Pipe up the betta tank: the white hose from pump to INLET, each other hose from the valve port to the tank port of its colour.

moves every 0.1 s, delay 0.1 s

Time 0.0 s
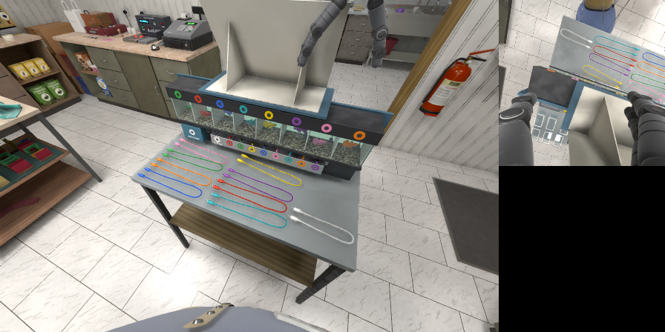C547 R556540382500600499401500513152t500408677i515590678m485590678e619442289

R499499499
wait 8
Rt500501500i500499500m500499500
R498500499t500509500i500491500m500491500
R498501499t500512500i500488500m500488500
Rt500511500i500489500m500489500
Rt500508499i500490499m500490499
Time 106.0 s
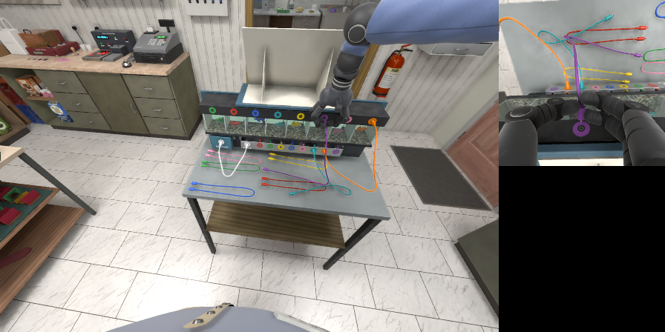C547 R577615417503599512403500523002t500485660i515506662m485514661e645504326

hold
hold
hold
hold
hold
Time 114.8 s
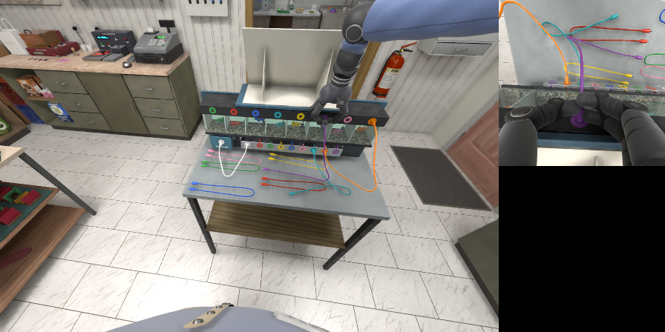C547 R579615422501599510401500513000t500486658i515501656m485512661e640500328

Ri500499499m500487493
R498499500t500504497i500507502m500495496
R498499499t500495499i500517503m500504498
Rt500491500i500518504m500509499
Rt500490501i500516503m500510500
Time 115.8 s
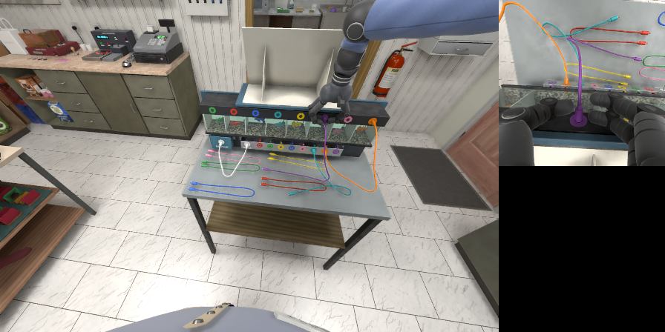C547 R577613419501599510401500511022t500477659i515521660m485521660e641498325

R472503463500484500500e505497494
R464513459500480500500e502500498
R457521461500477500500e497506506
R451526469499475500500e489510515
R448529480499475500500e480511523
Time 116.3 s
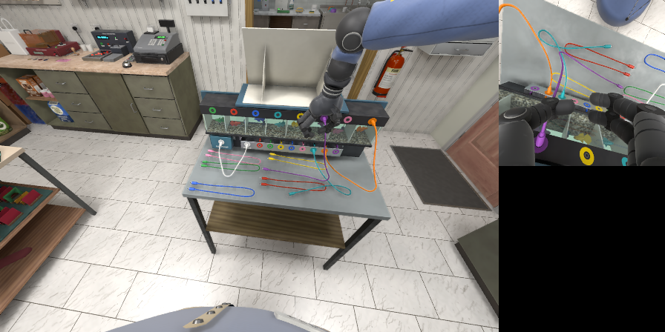C547 R559619400498599511403500475021t500478659i515521660m485521660e640498327

R447533489499475500500e473515529
R450537497500474500500e471519531
R457543505500473501500e472525530
R467549513500472501500e473530529
R477554518500471500500e475534527
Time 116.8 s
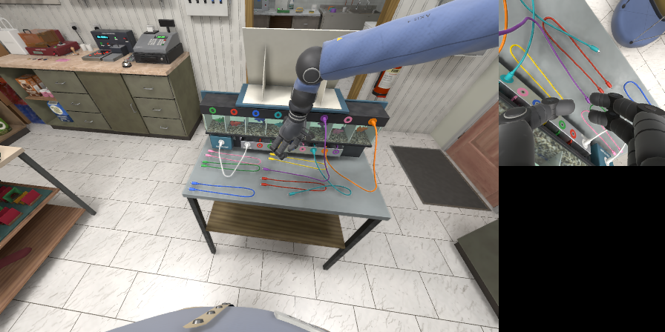C547 R534641398493600507428500431021t500478659i515521660m485521660e623508344

R484553519501472500500e478533523
R488547516501475501500e482529518
R492537512501480501500e484523514
R496525507501486500500
R497513504501492500500
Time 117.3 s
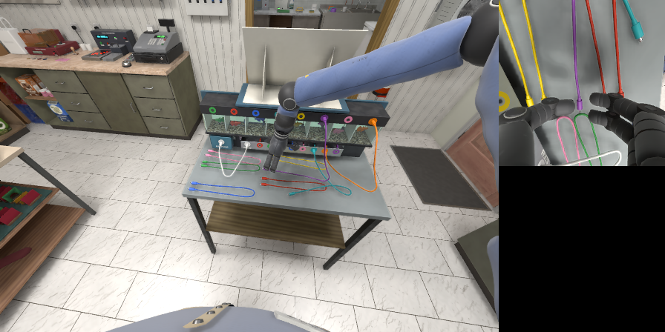C547 R526666406490600503467499406021t500478659i515521660m485521660e611520353

R499505501
R500500500
hold
hold
hold
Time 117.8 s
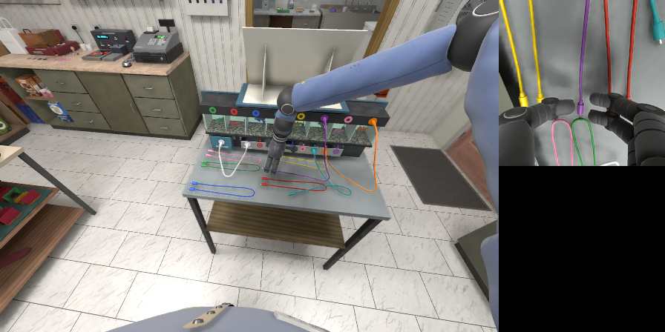C547 R526669407490599503471500404021t500478659i515521660m485521660e611522354

R494507501
R491516502
R492518501500501500500
R494514501
R497506500
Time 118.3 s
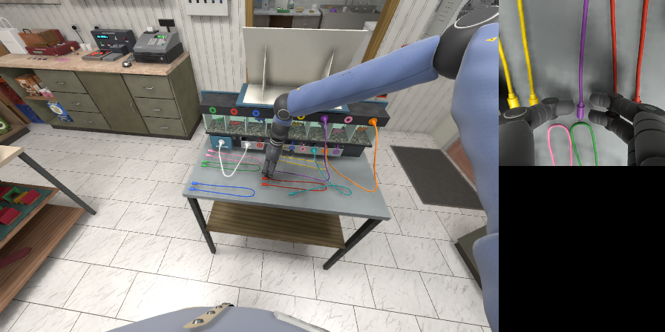C547 R523676407490599503470499405021t500478659i515521660m485521660e608526356

hold
hold
R499499499
hold
hold
hold
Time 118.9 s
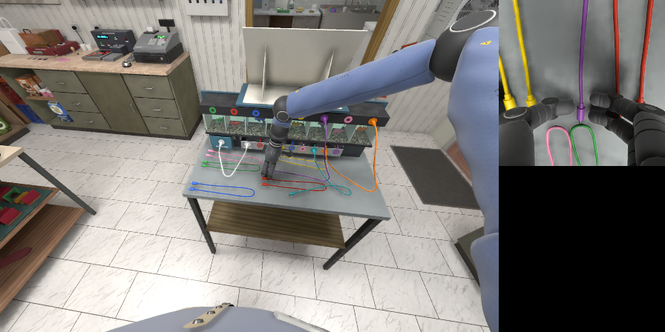C547 R523677408490599503470500405021t500478659i515521660m485521660e608528357

R499499499t500505500i500495500m500495500
hold
Ri500495500m500495500
Rt500503500i500495500m500495500
Rt500503500i500495500m500495500
Rt500503500i500495500m500495500
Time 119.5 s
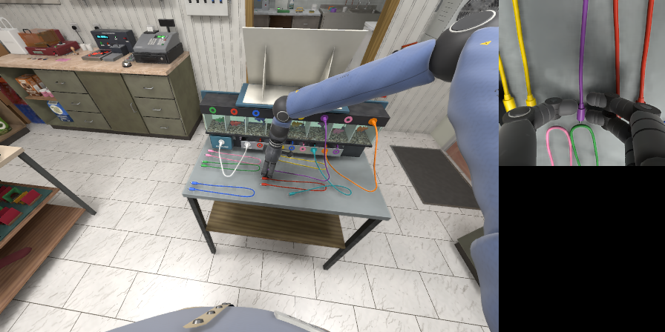C547 R523677408490599503470500405009t500483659i515515660m485515660e608528357

Rt500499500i500495500m500500499
Ri500495500m500501500
Ri500495500
Ri500495500
Ri500495500
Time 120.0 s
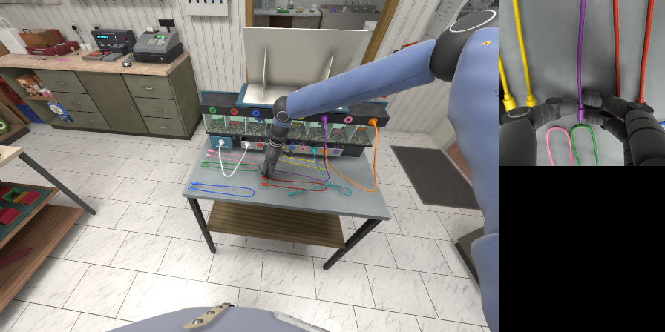C547 R523677408490599503470500405006t500482659i515508660m485514660e608528357

Rt500502499i500499499m500499499
Rt500505498i500498498m500497498
Rm500496498
R499496499m500497499
R499492499
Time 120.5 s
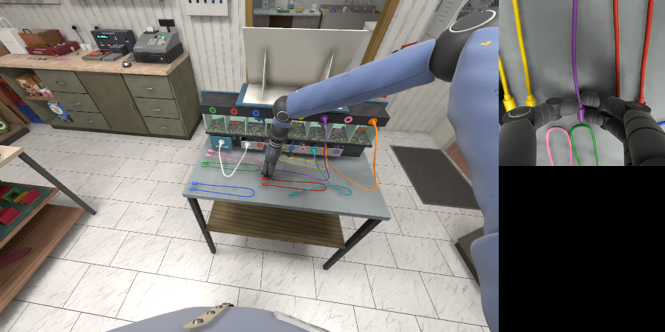C547 R523677408490599503470500405004t500484659i515506660m485514660e608528356

R500485499
R501480499e504488496
R502479499e503487496
R502483498e504490496
R501490498
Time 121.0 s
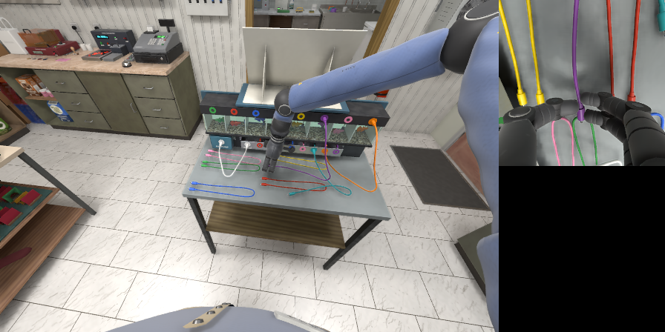C547 R524669407490599503470500405003t500484659i515506660m485514660e610521354

hold
hold
hold
R500489498t500504498m500496498
R502477497t500507496i500495497m500494497
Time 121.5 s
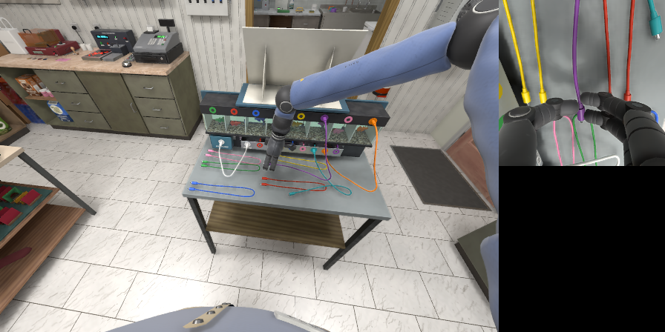C547 R524667407490599503470500405003t500484659i515506660m485514660e611520353

R508465494t500508495i500494496m500492496
R515457491500501500500e519473483
R523452488500502500500t500509495i500493496m500491496e526470477
R529451484500503500500t500510495i500492496e531471472
R533453483499503500500t500511494m500490495e534474469
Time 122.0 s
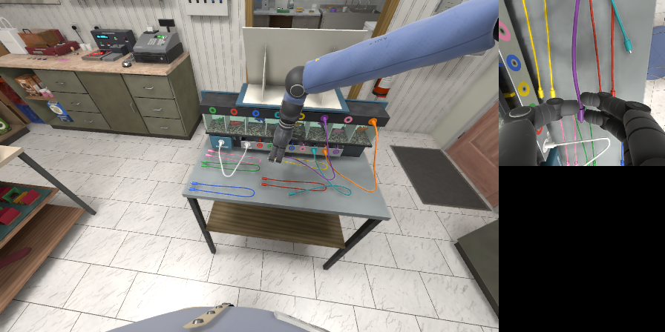C547 R531648404490599504468501405002t500485658i515506659m485514660e619508346

R535454483499504500500e534476467
R536455484499506500500t500512493i500491495m500489494e533477466
R535453486499507500500m500488494e531479465
R533451490500510500500t500513493e528481465
R531451494500514500500t500513492i500490494m500487494e524482467
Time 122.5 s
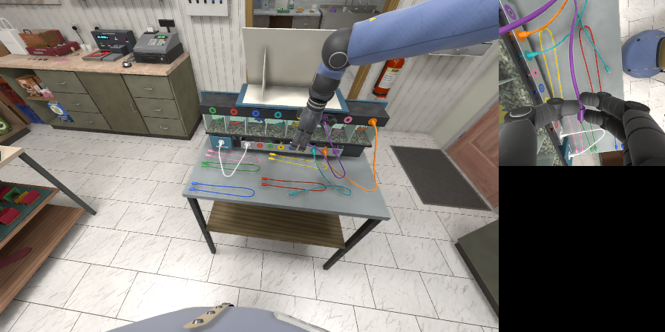C547 R553620395489599506457500410001t500485658i515505660m485514660e641491322

R532457498499518500500t500514492e521487471
R534467501499520500500i500489493m500486493e521494474
R541484501500522500500t500515491e523503476
R547501502500524500500i500488493m500485492e526512479
R547518504500525500500e525521486
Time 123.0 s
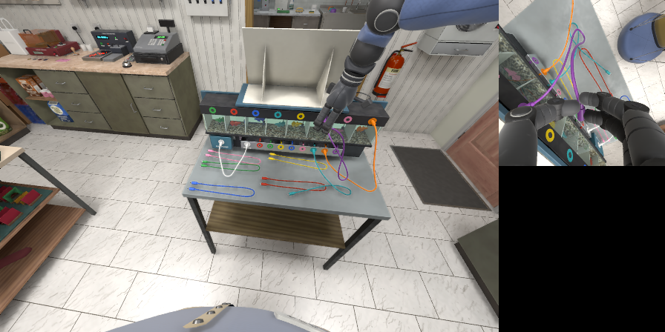C547 R574604395491599510427500431001t500486659i515505660m485514661e654489307

R543532506500526500500t500516490m500484492e521526494
R535542510501528500500t500517489i500487492e514528502
R528547514501528499500e508530510
R522550515501527499500t500518488i500487491m500483490e504532515
R518552516501527500500e501532518
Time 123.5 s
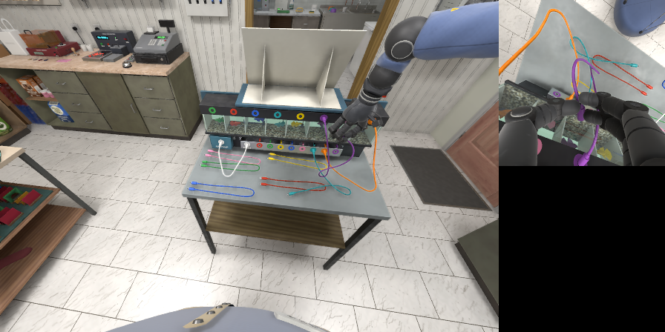C547 R593622400496599513404499472000t500486659i515504660m485514661e660501307

R516553516501525500500e498533520
R514552516501523499500e496534521
R511549515501519499500e495533520
R508543514501513500500e495529517
R504532510502507500500e499529511
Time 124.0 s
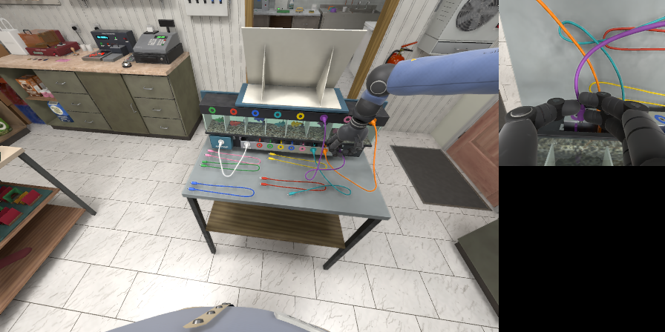C547 R603654410503599513402500519000t500486659i515504660m485513661e658520319

R500521506502503499500e503530506
R499510502501501499500e503521503
hold
hold
hold
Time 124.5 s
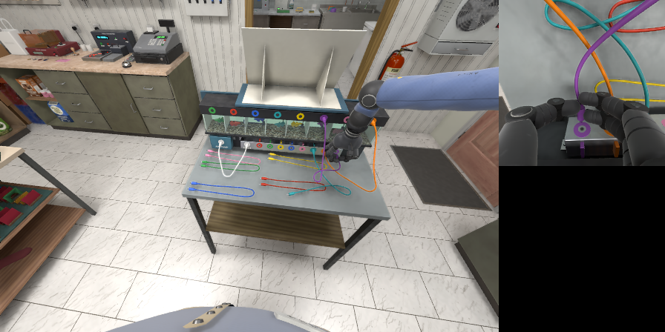C547 R604663412504599514403500524000t500486659i515504660m485513661e659528321

hold
R499498500
hold
hold
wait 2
R500498503502497500500
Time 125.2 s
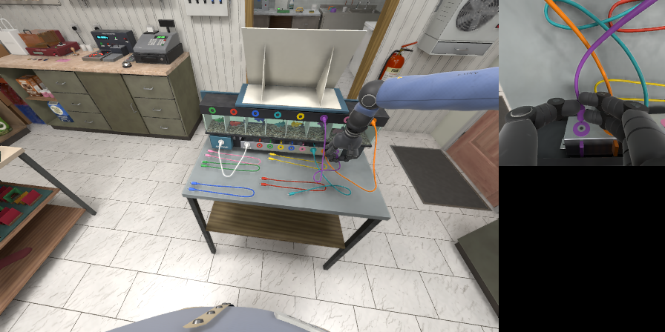C547 R604663413504599514403500524000t500486659i515504660m485513661e659528321

R502497508503495499500e505511497
R502498508e504515499
R501500506501499500500e502514501
R499500505
R499499504
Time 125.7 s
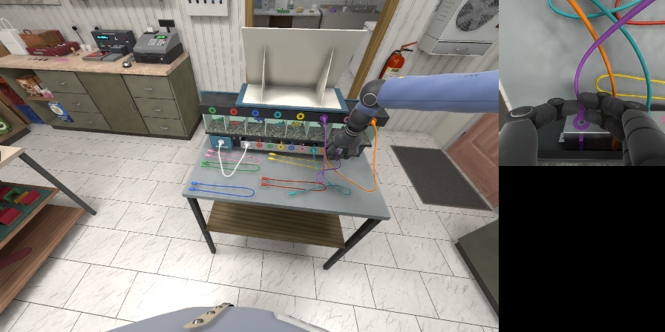C547 R605663416503598517402500519000t500486659i515504660m485513661e660533320

R499498502
hold
hold
hold
Rt500521486i500484490m500481489
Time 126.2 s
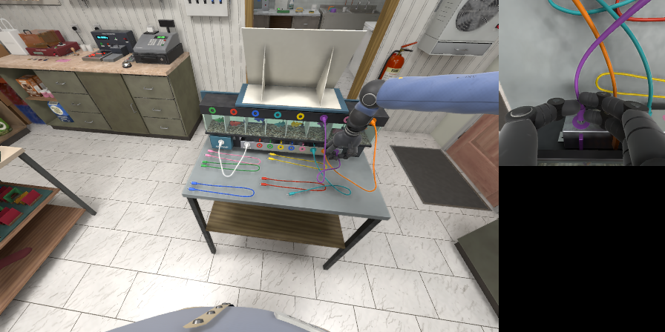C547 R605663417503598517402500519000t500486659i515504660m485513661e660533321

R499498502500499500500t500523484i500483488m500479487
Ri500482488
R499497503501499500500m500478487
R500497505
R500497507
R500497510t500523483
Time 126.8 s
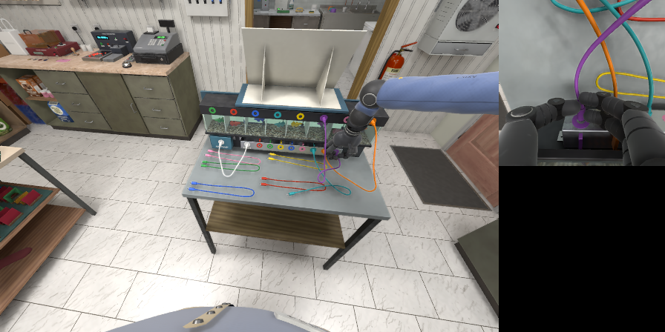C547 R606663418503598518402500517000t500486659i515504660m485513661e660533321

R500497512
R500498509
R500497507
R500497504
R499497500
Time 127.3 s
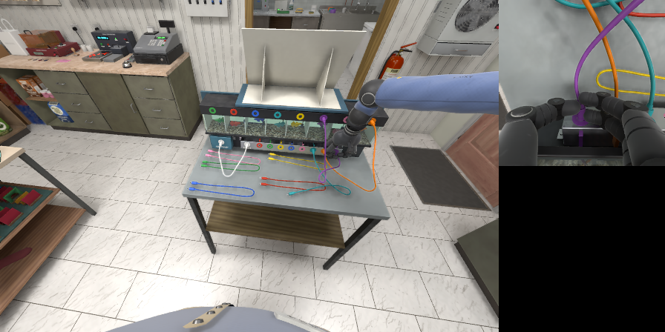C547 R606663420503598518402500517000t500486659i515504660m485514661e659534323

hold
R498497500
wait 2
R498497500t500521485i500484489m500480488
R498497499t500511492i500496495m500489493
Rt500499498i500509499m500500497
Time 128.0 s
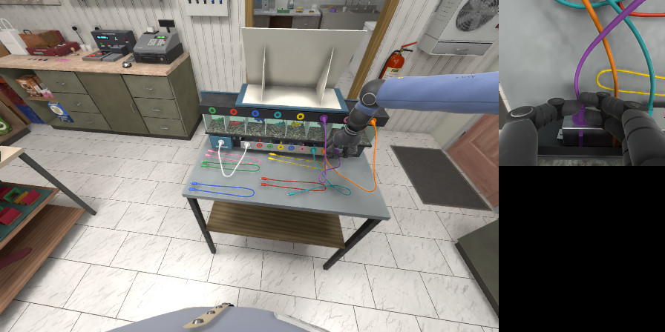C547 R606663419503598518402500518000t500486659i515504660m485513661e660533321

Rt500495500i500513500m500504499
Rt500494500i500513500m500505499
R499497498t500495500i500509501
R498491494499498500500t500498500i500503500m500502500
R497484489499496500500
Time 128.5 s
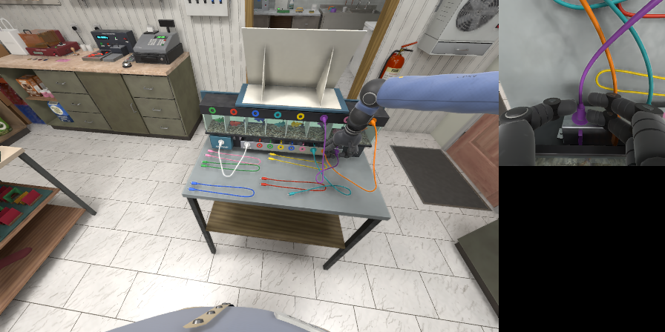C547 R605661418502598517401500516016t500480658i515519660m485518660e660532320

R494477478500491499500t500501500i500499500e509487486
R491473466500486499500e514485479
R488472455499480500500e518487473
R486474448498476500500e520487469
R482477446498474500500e517489471
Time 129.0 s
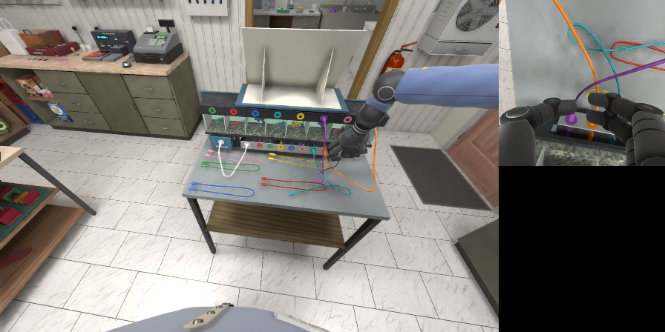C547 R601648398498598517401500486015t500481658i515518660m485518660e669524307

R477479449498473500500e513491476
R467483456497475499500e504491490
R456487465497478499500e493491507
R445492478497482499500e483491523
R440496488498486499500e474491534
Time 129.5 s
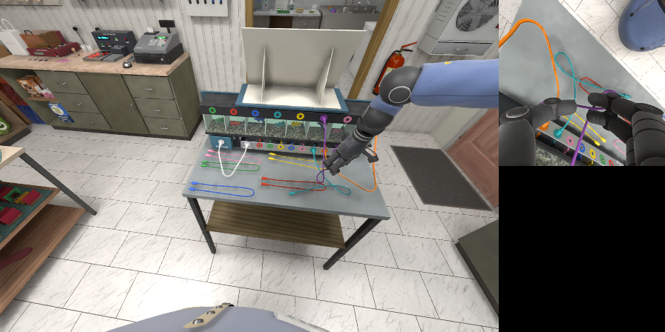C547 R584640378493599513415501448015t500481658i515518660m485518660e670519303

R438500496498490500500e466494541
R438501502498492500500e463497543
R439503507499494500500e458499544
R440504510499496500500e456500542
R440505512e453503541
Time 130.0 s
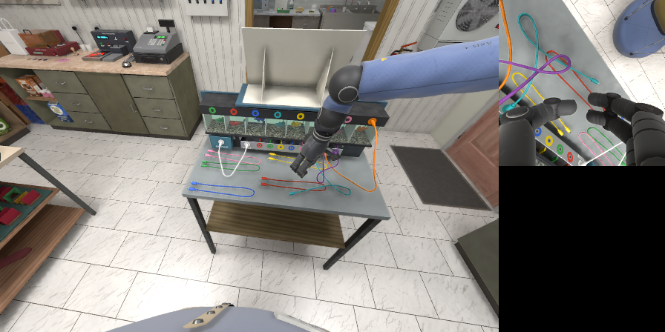C547 R547641379493599509425500434015t500481658i515518660m485518660e645514330

R441505514500499500500e453505538
R441505515500499500500e451506536
R441506515e450508533
R441506515500500500500e449508530
R441506514500501500500e447511528
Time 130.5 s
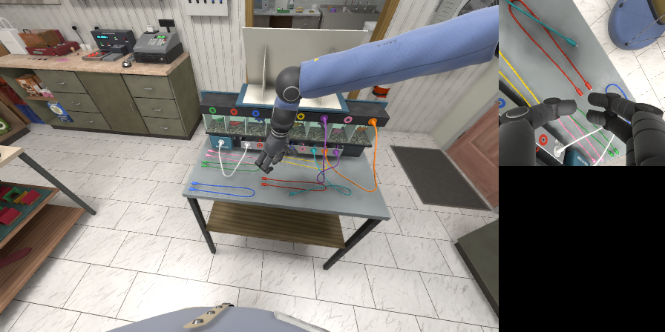C547 R515646388494600507426500433015t500481658i515518660m485518660e615516350

R441505515500503500500e447510525
R442505516500504500500e445510522
R442505516500505500500e445511519
R442504516500507500500e444514517
R442503517500510499500e443513514
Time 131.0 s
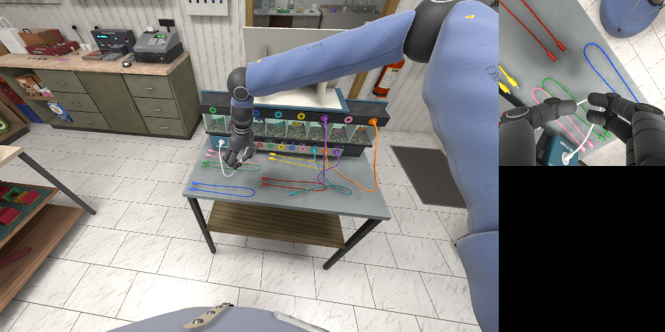C547 R483649397495600506420500440015t500481658i515518660m485518660e584521362

R442504517500514500500e440516512
R443506519500518500500e441518509
R445510522500522500500
R449517525500526500500
R455523528500528500500
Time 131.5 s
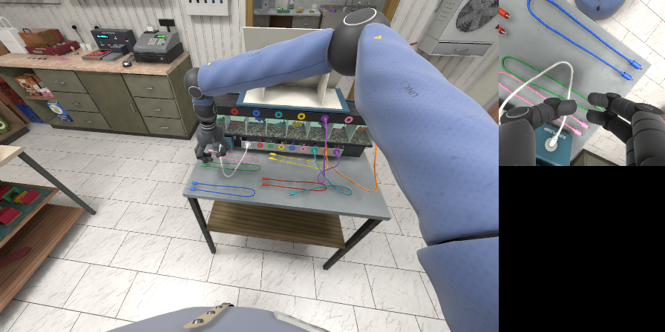C547 R456653407498600505405500468015t500481658i515518660m485518660e557528367

R465526527500526500500
R475525524501523500500
R485519517502517500500
R492512511502510500500
hold
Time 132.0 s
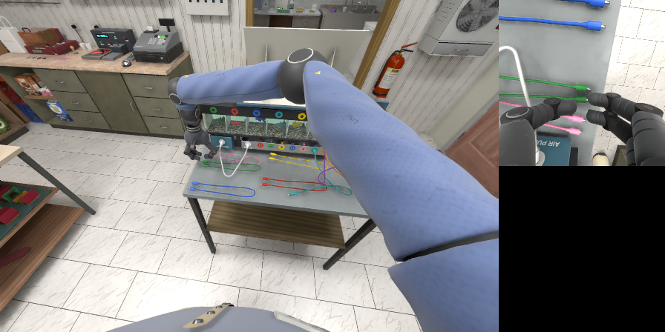C547 R440666420501600504401501511015t500481658i515518660m485518660e530547365

R501501501501501501500
hold
R501499499501500500500
hold
hold
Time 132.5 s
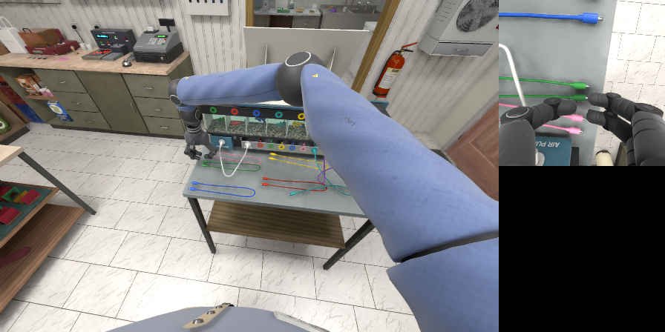C547 R440667421501600505401500511015t500481658i515518660m485518660e531547366

hold
hold
R501499499
R502499499
hold
hold
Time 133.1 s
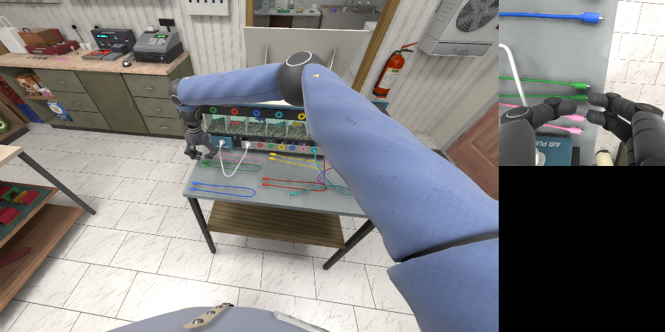C547 R441667421501600505401500512015t500481658i515518660m485518660e531547366

hold
R504503500500499500500t500497500i500503500m500503500e500501500
R509507501500498500500
R511510502500498500500
R509512501500498500500
R505511500
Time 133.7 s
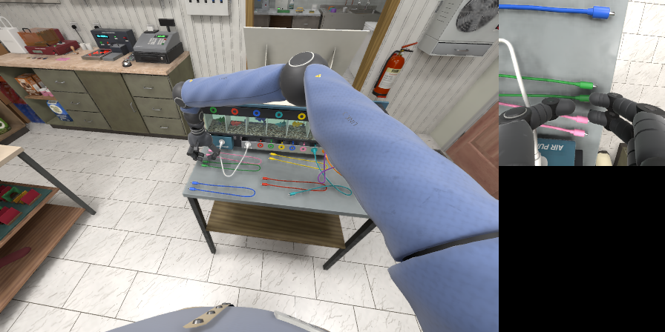C547 R444671422501600505400500509020t500478658i515521660m485521660e534549366

R502508498
R500505491
R498503482
R497502476
R497500474
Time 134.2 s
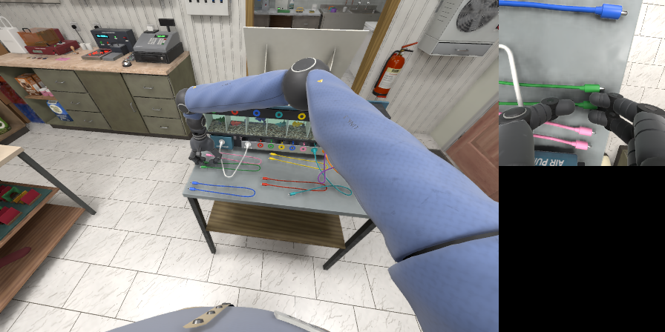C547 R445675417501600505400500508020t500478658i515521660m485521660e537551367

R496499476
R497498479e503498501
R498492488
R499485497
R500482500
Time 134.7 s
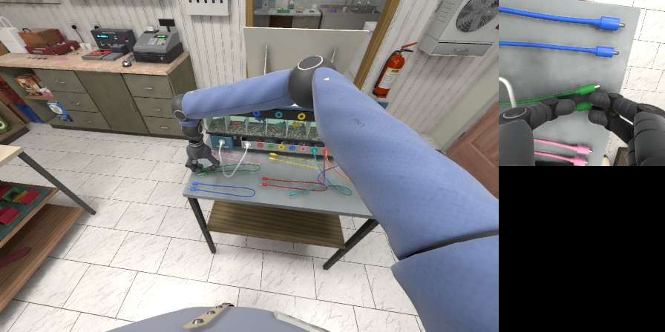C547 R443673407501600506400500508020t500478658i515521660m485521660e539548367

R501483500
R500489500
hold
hold
hold
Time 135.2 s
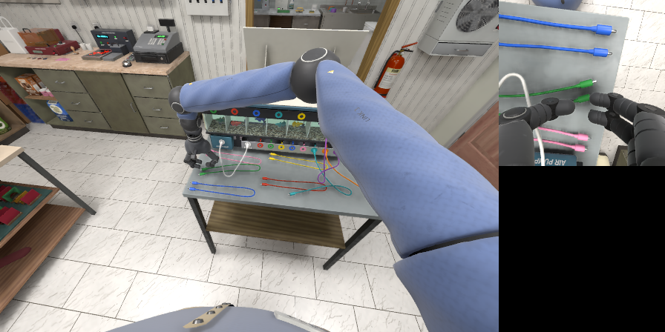C547 R443668408501600505400500508020t500478658i515521660m485521660e539546367

hold
R497497509
R494495520
R495495531501501500500
R497497540502502500500
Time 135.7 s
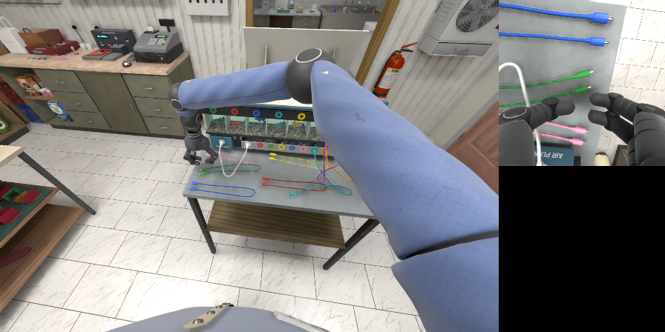C547 R442667414501600505400500508020t500478658i515521660m485521660e536546367

R500499543502502500500e474504495
R503501542502502500500
R504501535503502500500
R504502525
R502500513502501500500
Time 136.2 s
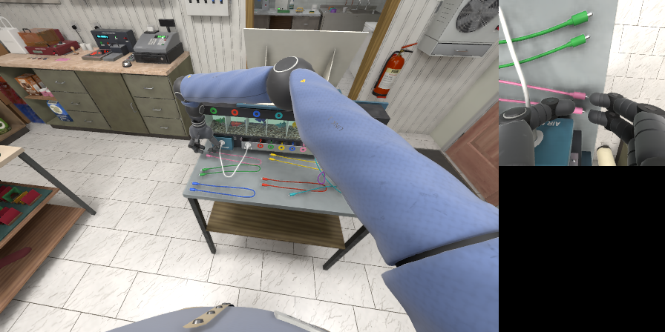C547 R443669436501600507401500512020t500478658i515521660m485521660e525549364

hold
hold
R501498499
hold
hold
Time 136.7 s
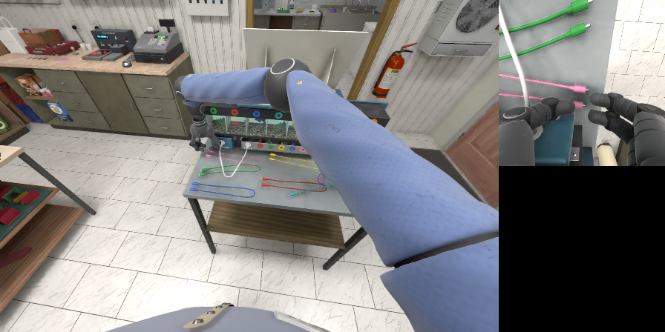C547 R443669438501600509401500513020t500478658i515521660m485521660e523550364

R494504500
R489509502
R487513502
R488514502
R492512501
